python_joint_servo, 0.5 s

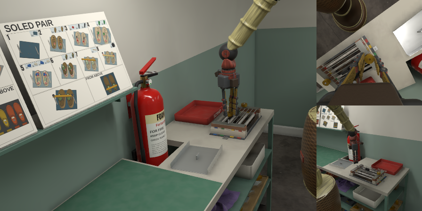R joints 15 6 33 103 0 37 -146, 503 -124 129, 0 -1 -100, 75 66 0, 31. Torso joints 210. Base. Camera 463 1263 645, 25 -91 -32, -97 -23 -9
arm.servo_j([0.256, 0.105, 0.583, 1.796, -0.008, 0.647, -2.548])
arm.gripper.move(0.031)
torso.move(0.210)
base.move(0.000, 0.000, 0.000)

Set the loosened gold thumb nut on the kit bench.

arm.servo_j([0.186, 0.093, 0.619, 1.837, 0.007, 0.585, -1.510])
arm.gripper.move(0.023)
